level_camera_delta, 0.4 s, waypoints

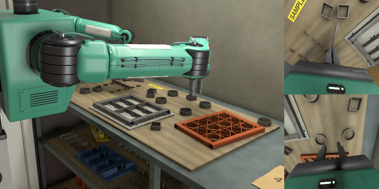R 236 461 1363, -1 100 0, 77 1 63, 36. L -72 463 1603, 0 100 1, -27 1 -96, 4. Base. Camera 1422, 0 33 94, 100 -1 0

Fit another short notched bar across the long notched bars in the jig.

R500500500500500500500 L494501406500449499496 B500500500
